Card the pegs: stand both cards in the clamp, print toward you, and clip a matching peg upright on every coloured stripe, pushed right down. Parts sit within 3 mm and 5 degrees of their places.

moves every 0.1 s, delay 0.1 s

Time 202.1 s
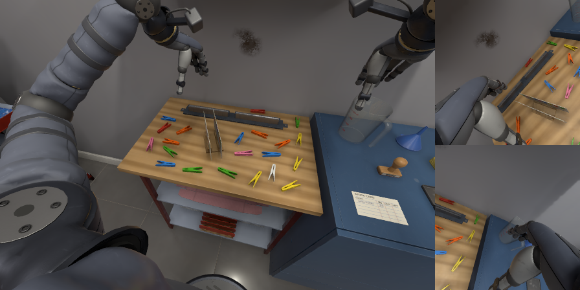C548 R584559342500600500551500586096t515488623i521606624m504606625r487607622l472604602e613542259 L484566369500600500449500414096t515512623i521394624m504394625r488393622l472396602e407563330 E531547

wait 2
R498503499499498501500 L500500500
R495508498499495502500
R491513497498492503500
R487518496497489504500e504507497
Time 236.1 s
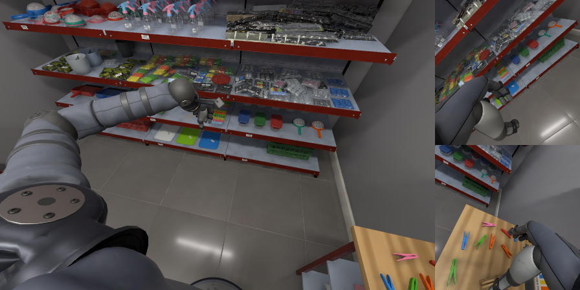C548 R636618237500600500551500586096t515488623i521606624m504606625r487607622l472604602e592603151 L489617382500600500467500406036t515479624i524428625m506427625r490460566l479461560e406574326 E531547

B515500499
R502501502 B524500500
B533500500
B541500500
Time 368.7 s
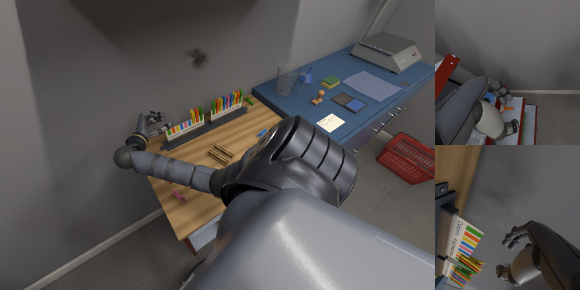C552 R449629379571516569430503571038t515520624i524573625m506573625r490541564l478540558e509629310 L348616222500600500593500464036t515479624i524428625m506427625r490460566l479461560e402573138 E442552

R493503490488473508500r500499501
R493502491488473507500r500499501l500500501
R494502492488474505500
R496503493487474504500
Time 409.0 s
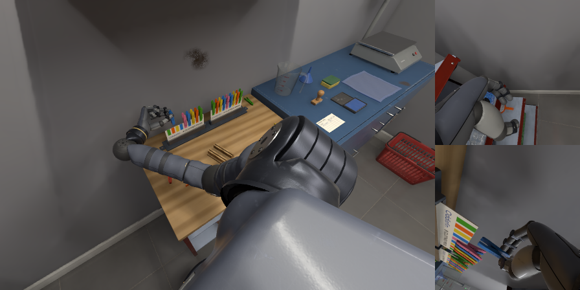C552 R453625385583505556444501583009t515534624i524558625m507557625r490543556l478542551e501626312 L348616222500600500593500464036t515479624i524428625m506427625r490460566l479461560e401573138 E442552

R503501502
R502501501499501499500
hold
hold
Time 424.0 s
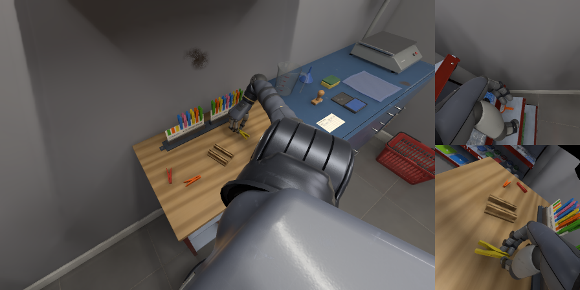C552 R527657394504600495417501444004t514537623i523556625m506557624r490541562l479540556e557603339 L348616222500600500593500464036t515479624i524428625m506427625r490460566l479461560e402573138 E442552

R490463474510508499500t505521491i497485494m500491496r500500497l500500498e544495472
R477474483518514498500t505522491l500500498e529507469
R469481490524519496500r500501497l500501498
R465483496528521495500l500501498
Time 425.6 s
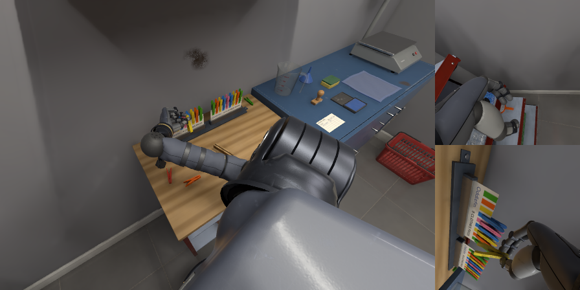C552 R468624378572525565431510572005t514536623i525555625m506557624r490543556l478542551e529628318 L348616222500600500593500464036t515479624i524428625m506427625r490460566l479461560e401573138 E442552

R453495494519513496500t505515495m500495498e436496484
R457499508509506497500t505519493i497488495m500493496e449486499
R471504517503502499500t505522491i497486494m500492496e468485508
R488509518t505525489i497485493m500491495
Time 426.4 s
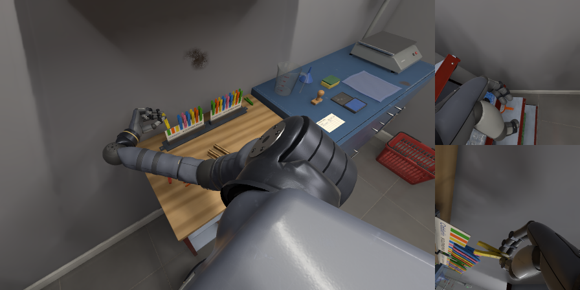C552 R447625381583507556444495583006t515535623i525555625m506557624r490543556l478542551e497623316 L348616222500600500593500464036t515479624i524428625m506427625r490460566l479461560e401573138 E442552

Ri497488495
hold
hold
R505501503
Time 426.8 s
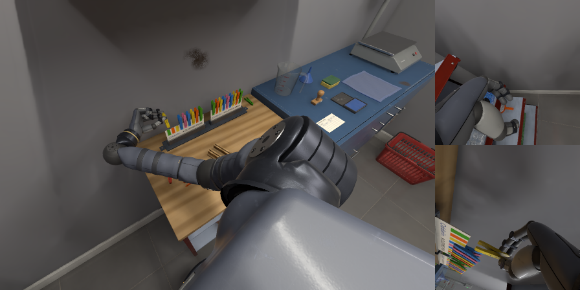C552 R447625381583507556444495583008t515534624i524556625m506557624r490543556l478542551e497623316 L348616222500600500593500464036t515479624i524428625m506427625r490460566l479461560e401573138 E442552

R510503507500500501500
R514506511
R516507512
R514509509
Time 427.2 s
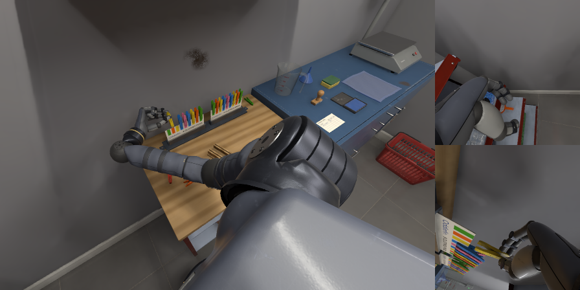C552 R451626385582508556444494583008t515534624i524556625m506557624r490543556l478542551e501624317 L348616222500600500593500464036t515479624i524428625m506427625r490460566l479461560e402573138 E442552

R509511505
R504512502
R501511500
R499509500
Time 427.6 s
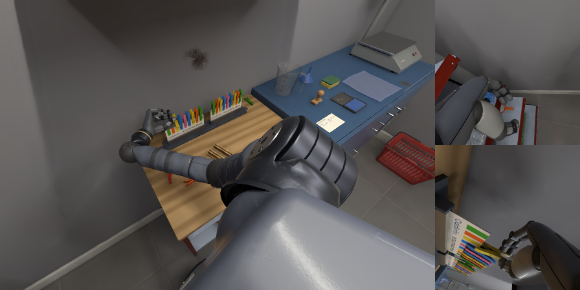C552 R455631387582508556444494583008t515534624i524556625m506557624r490543556l478542551e504625317 L348616222500600500593500464036t515479624i524428625m506427625r490460566l479461560e401573138 E442552

R500507500
R500503500
hold
R500500500
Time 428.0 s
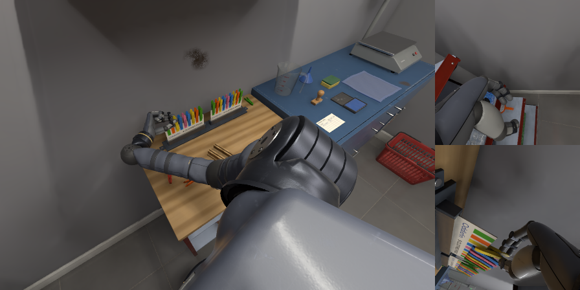C552 R455634387582508556444494583008t515534624i524556625m506557624r490543556l478542551e504625317 L348616222500600500593500464036t515479624i524428625m506427625r490460566l479461560e401573138 E442552

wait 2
Rt503513495i497491496m500497498
R500499500t503511497i498492497m500498499
R500500500t503509497i498493497m500499499
R500502500t503509497i498493497
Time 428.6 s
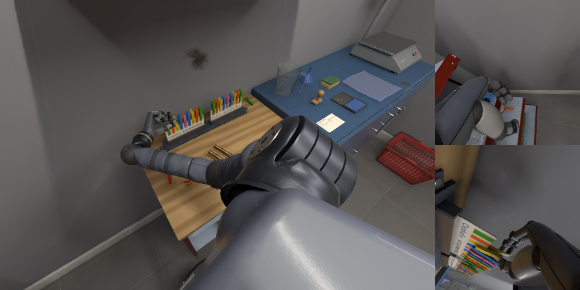C552 R455634387582508556444494583011t515532624i524557626m507559625r490543556l478542551e504625317 L348616222500600500593500464036t515479624i524428625m506427625r490460566l479461560e401573138 E442552

R500504500t502509497
R500504500t502510498i499493498m500498499
R500503500
Ri499494498
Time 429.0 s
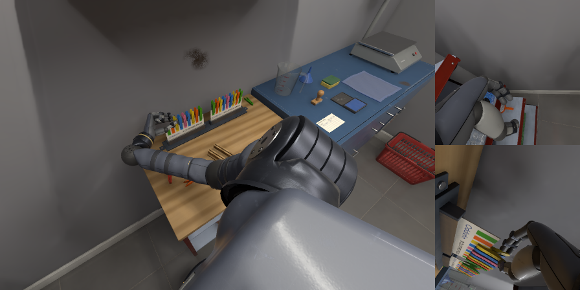C552 R455635387582508556444494583014t515530625i524557626m507560625r490543556l478542551e504625316 L348616222500600500593500464036t515479624i524428625m506427625r490460566l479461560e401573138 E442552

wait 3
R500500500t502509498
R500499500t501504499i499497499m500499500
Rt500499500i500501500m500501500
R499498499t500498500i500502500m500502500
R492492494t500497500i500503500m500503500
R485486487t500496500i500504500m500504500
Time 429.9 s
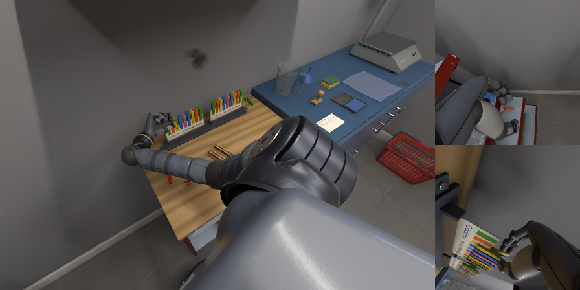C552 R455635387582508556444494583017t515529625i524559626m507562625r490543556l478542551e504625316 L348616222500600500593500464036t515479624i524428625m506427625r490460566l479461560e401573138 E442552

R491482475499499501500t500492500i500512500m500509500r500499502l500499501
R497481469498496502500i500512500m500509500r500498506l501498505
R483488483495484505500r500499504l500498504
R463497502491473509500t500499499r500498506l501499506
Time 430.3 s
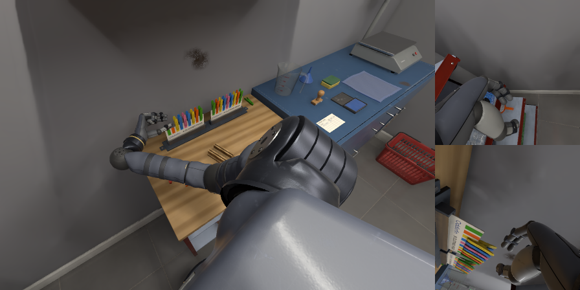C552 R451628377581510558442495581033t515522625i524569626m507570625r490542558l478541552e503626313 L348616222500600500593500464036t515479624i524428625m506427625r490460566l479461560e402573138 E442552

R451504508488468510500r500499505
R447507504486466509500l501500504e509497513
R449507495485466507500l500500502e509496515
R452506487484466506500r500500501e508495514
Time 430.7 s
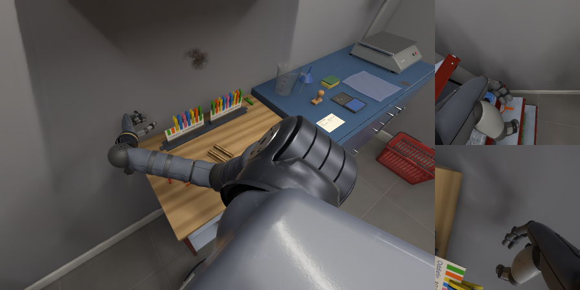C552 R430629379545531584413496549037t515521624i524573626m507573625r490540565l479540558e507626316 L348616222500600500593500464036t515479624i524428625m506427625r490460566l479461560e402573138 E442552

R456506478483465504500e509493516
R461507471482465502500e510490521
R469507464482465500500
R477507460482465498500
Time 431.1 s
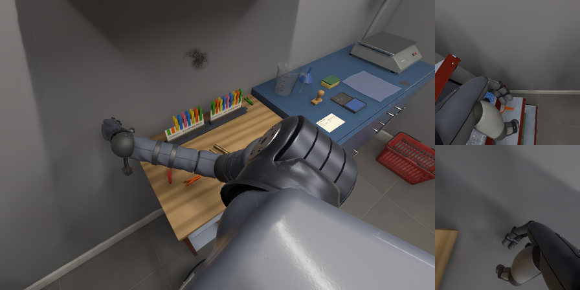C552 R408633370499554584400497500037t515521624i524573626m507573625r490540566l478539559e510623323 L348616222500600500593500464036t515479624i524428625m506427625r490460566l479461560e401573138 E442552

R488507455483465495500
R498507453484465493500
R509507453484466491500
R519507455485466489500
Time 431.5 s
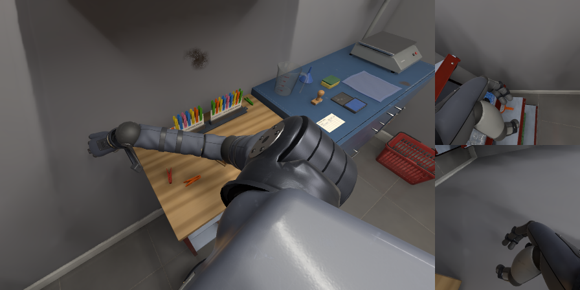C552 R401637349465573558413498451037t515521624i524573626m507573625r490540566l478539559e515615335 L348616222500600500593500464036t515479624i524428625m506427625r490460566l479461560e402573138 E442552

R529508459487466487500e510481519
R538508464489466486500e508486513
R545507470491467485500
R551507477493467484500
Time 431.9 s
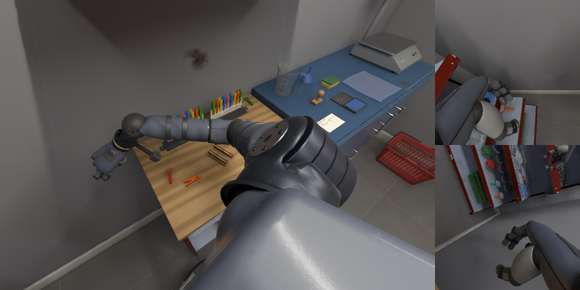C552 R412641329459588524448499415037t515521624i524573626m507573625r490540566l478539559e520607344 L348616222500600500593500464036t515479624i524428625m506427625r490460566l479461560e402573138 E442552

R556508486495468483500
R558508494497469483500
R559509503499469483500
R559510511501469484500
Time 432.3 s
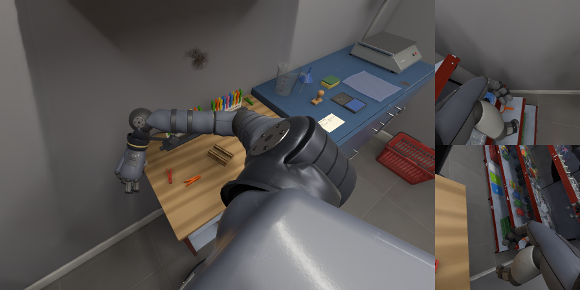C552 R436644321476597501493500400037t515521624i524573626m507573625r490540566l478539559e524602348 L348616222500600500593500464036t515479624i524428625m506427625r490460566l479461560e401573138 E442552

R558511519503470484500
R554513524505471485500
R544519522505477487500
R532524515504484491500
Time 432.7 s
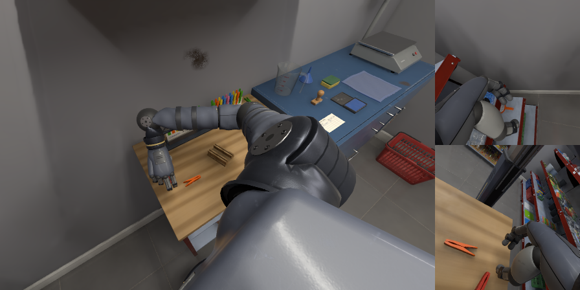C552 R462649327497600499538500408037t515521624i524573626m507573625r490540566l478539559e527597351 L348616222500600500593500464036t515479624i524428625m506427625r490460566l479461560e401573138 E442552

R518524507503491495500
R507520501
R502511499
R500503500
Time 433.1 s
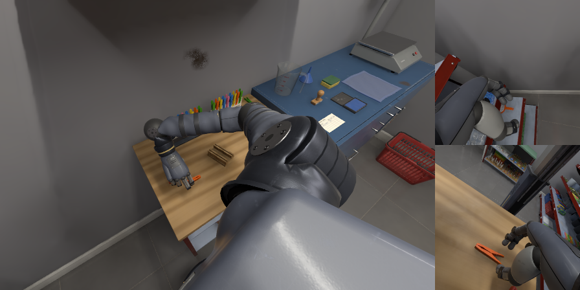C552 R471659331505600504552500415037t515521624i524573626m507573625r490540566l478539559e528598350 L348616222500600500593500464036t515479624i524428625m506427625r490460566l479461560e401573138 E442552

hold
hold
R500506500t500503500i500494499m499496500
R500512500t500504500i500493499m499495500
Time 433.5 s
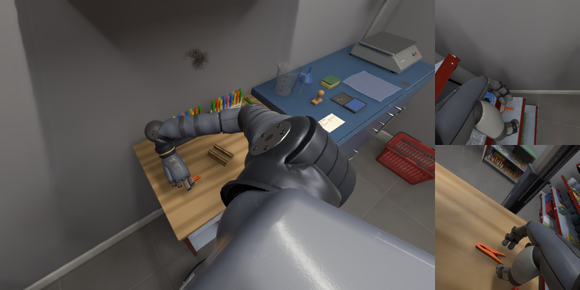C552 R471660331506600504552500415037t515521624i524573626m507573625r490540566l478539559e528599350 L348616222500600500593500464036t515479624i524428625m506427625r490460566l479461560e401573138 E442552

R500512500m500495500
R500508500t500503500i500496500m500495500
R500504500t500503500i500496500m500495500
Rm500495500
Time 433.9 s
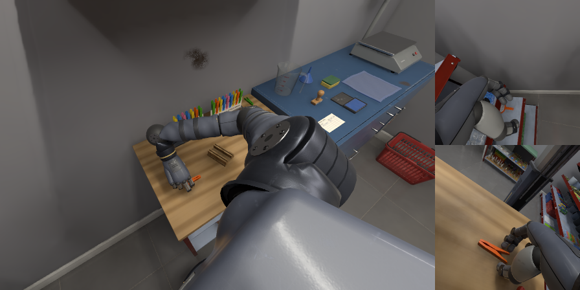C552 R471665331506600504552500415026t515525624i524565625m506566625r490540566l478539559e528600349 L348616222500600500593500464036t515479624i524428625m506427625r490460566l479461560e402573138 E442552

Rt500503500i500496500m500495500
Rt500503500i500496500m500495500
Rt500503500i500496500m500495500
Rt500504500i500496500m500495500
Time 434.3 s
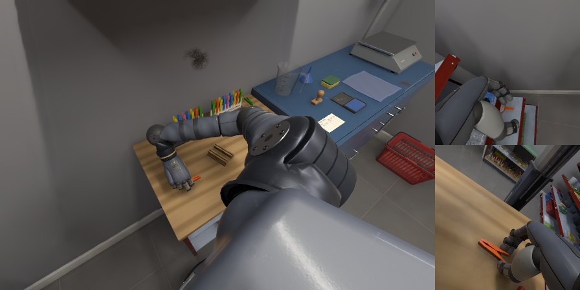C552 R471665331506600504552500415018t515528624i524561625m506560625r490540566l478539559e527600349 L348616222500600500593500464036t515479624i524428625m506427625r490460566l479461560e401573138 E442552

Rt500499500i500496500m500500499
R500499500t500501500i499500500m500499499
R499488502t501512497i499496498m500494497r500500499l501500499
R496475502t502524493i498492497m499489496r500500497l501500497
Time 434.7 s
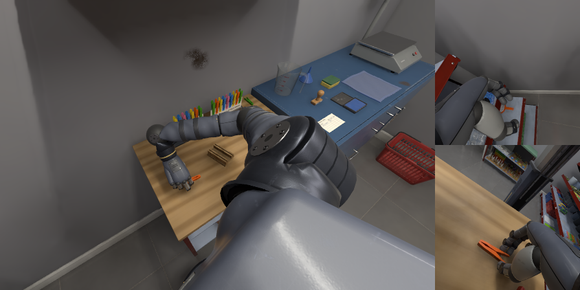C552 R471664331506600504552500415017t515527624i524559625m506559625r490540566l478539559e527600349 L348616222500600500593500464036t515479624i524428625m506427625r490460566l479461560e401573138 E442552

R484469496498506503500t503529489i498487495m499486494
R471471488496514506500r500500497
R460478480495521509500i498486494m499486493r500500497l500500498
R452486476496525512500l500500498
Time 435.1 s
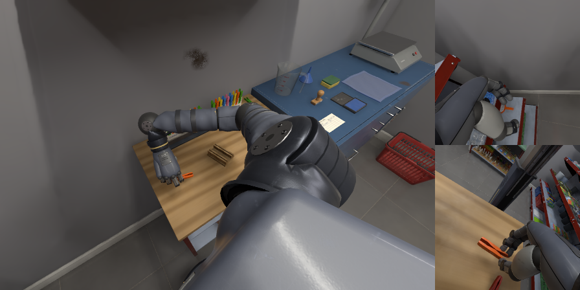C552 R461651328500600500539500408009t516533623i524558625m506556625r490540562l479539556e526598350 L348616222500600500593500464036t515479624i524428625m506427625r490460566l479461560e401573138 E442552

R448490478497527513500r500500497l500501498
R446492483497528514500
R444493490499528515500r500501497l500501498
R444493497501529516500e493509493
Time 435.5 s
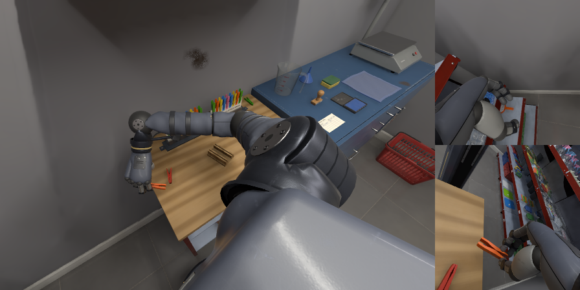C552 R438647319480598500499499400008t515533623i525557624m505556625r490540559l479540554e522603347 L348616222500600500593500464036t515479624i524428625m506427625r490460566l479461560e401573138 E442552

R446494505502530516500
R448494512504530516500r500501498l500501498
R452495520507531515500
R457495527509532515500
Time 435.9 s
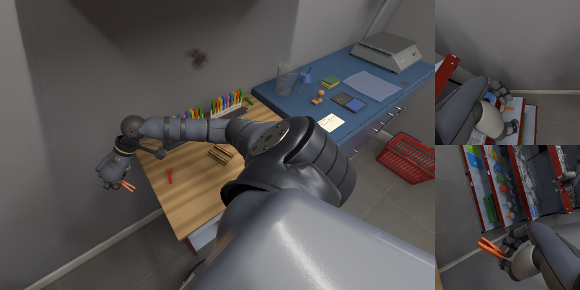C552 R414644323462591517456499410008t515533623i525557624m505556625r490542557l478541552e518607344 L348616222500600500593500464036t515479624i524428625m506427625r490460566l479461560e401573138 E442552

R464494533510532514500r499501499
R472493537512532513500e492519479
R481494541514533512500e492523473
R490495543515533510500e491524469
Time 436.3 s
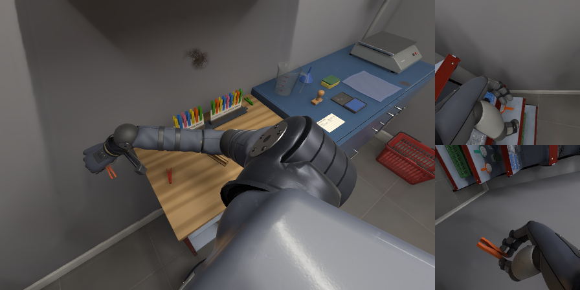C552 R399641339462578549419498441008t515533623i525557624m505556625r490542556l478542551e514613337 L348616222500600500593500464036t515479624i524428625m506427625r490460566l479461560e402573138 E442552

R501495543516533508500
R511495542517534506500
R520495538518534503500
R527495534518534501500
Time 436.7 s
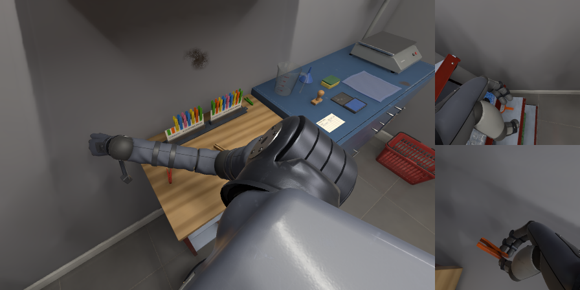C552 R401637359487561578401496486008t515534623i525557624m505556625r490542556l478542551e510622324 L348616222500600500593500464036t515479624i524428625m506427625r490460566l479461560e401573138 E442552

R535494527518533499500
R541494520518533497500
R545494512517533495500e492502492
R547493505516533493500e492498500
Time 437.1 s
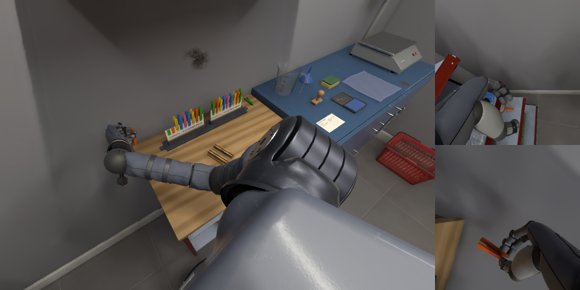C552 R419634370529539587406496534008t515534623i525557624m505556625r490542556l478542551e506627313 L348616222500600500593500464036t515479624i524428625m506427625r490460566l479461560e401573138 E442552

R548491498515533491500e490498497
R546490491514532490500
R537487491512529490500t503524491i496486495r500501500
R524483497509524490500
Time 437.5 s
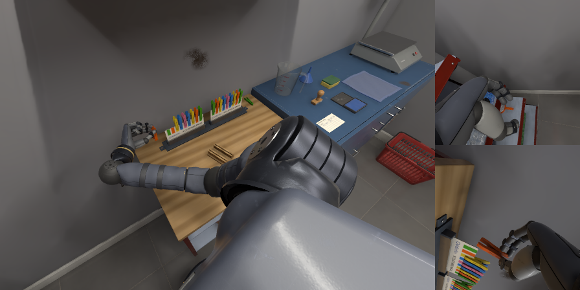C552 R440630368570516569431495572008t515533623i524557624m505556624r490542556l478542551e502627311 L348616222500600500593500464036t515479624i524428625m506427625r490460566l479461560e401573138 E442552

R506483515505515494500
R493488531t503521493i498488495m500489495
R494497530t503516495i499490496m500492496
R500504520t503518494m500491496
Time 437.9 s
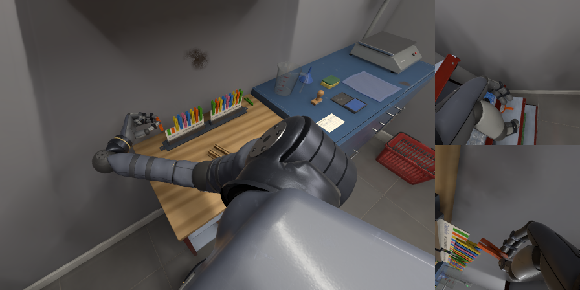C552 R442623375583507556444494583009t515532624i523557625m505556625r490543556l478542551e494622314 L348616222500600500593500464036t515479624i524428625m506427625r490460566l479461560e402573138 E442552

R502504510t503521493m500490495
Rt502522492
hold
Rt502523491i498489495
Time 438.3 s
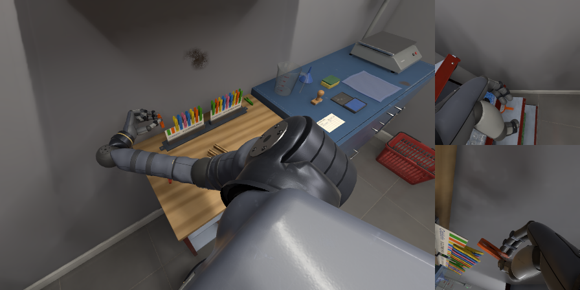C552 R442624379583507556444494583010t515531624i523557625m506556625r490543556l478542551e493621316 L348616222500600500593500464036t515479624i524428625m506427625r490460566l479461560e401573138 E442552

R501501500499500499500t503527489i498487494m499487493
R503501501498500498500t504529488i497486494m499486493
R505501502496500497500t504530487i497484493m498484492
R506501503496500497500
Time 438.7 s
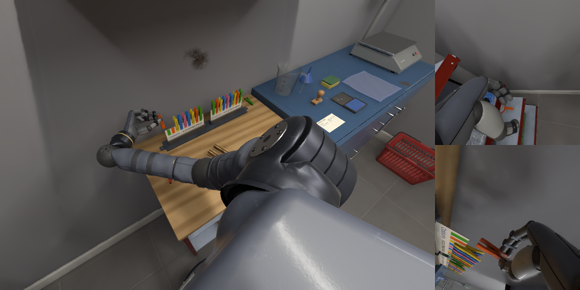C552 R443625379583507556444497583007t515533623i523556625m508555625r490543556l478542551e494621316 L348616222500600500593500464036t515479624i524428625m506427625r490460566l479461560e402573138 E442552

R505501503496500498500t503526490i498486495m497487494
R504501502497500498500t503523492i497489496m497489495
R503501502498500498500t504523491m497489494
Rm499488493
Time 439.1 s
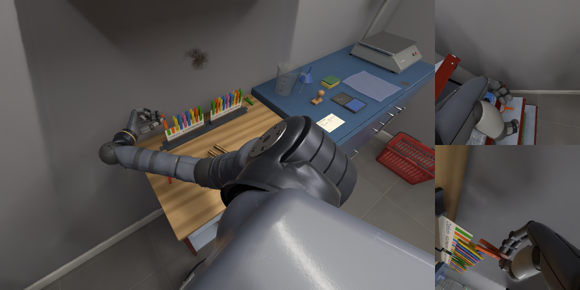C552 R445625380583507556444504583008t514533624i524555625m507555625r490543556l478542551e496622316 L348616222500600500593500464036t515479624i524428625m506427625r490460566l479461560e401573138 E442552

R501500500499500500500
hold
hold
R507504506
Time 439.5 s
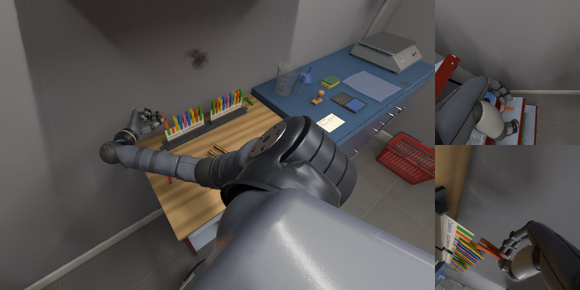C552 R446625380583507555444505583008t515533624i523556625m508554625r490543556l478542551e496622317 L348616222500600500593500464036t515479624i524428625m506427625r490460566l479461560e401573138 E442552

R513508511500500501500
R512510510
R507511505
R503512502
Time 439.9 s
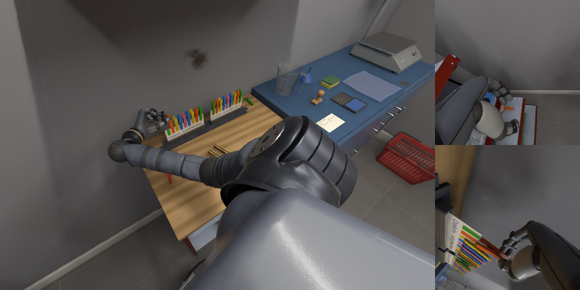C552 R450629384583508555444505583008t515533624i523556625m508554625r490543556l478542551e499623317 L348616222500600500593500464036t515479624i524428625m506427625r490460566l479461560e401573138 E442552

R500511500
R500508499
R500506500
hold
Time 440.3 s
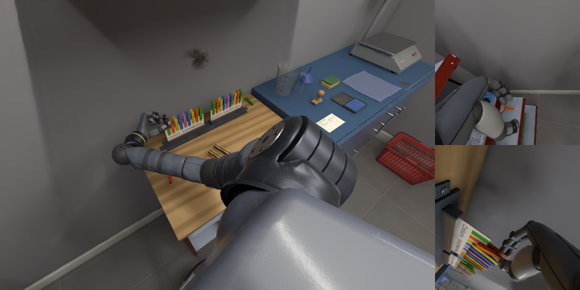C552 R450633384583508555444505583008t515533624i523556625m508554625r490543556l478542551e500623317 L348616222500600500593500464036t515479624i524428625m506427625r490460566l479461560e402573138 E442552

hold
hold
R501500499t503522492i498490495m498489494
R501500498t503518495i499492497m498491496
R501501499t503514496i499493498m498493497
